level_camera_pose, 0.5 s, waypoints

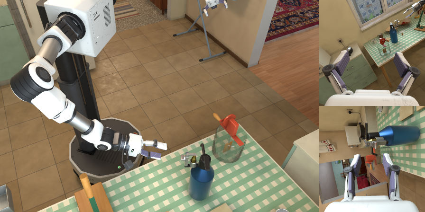R 7 871 615, 94 35 0, -35 93 -8, 50. L 311 697 1414, 11 7 -99, -91 40 -7, 96. Camera 1192, 0 71 70, 100 0 0
R502718404594535500465593492050 L578674603511507401409540493096

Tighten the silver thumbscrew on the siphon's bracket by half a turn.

R501717404594535500465593492050 L577674604511507401409540493096
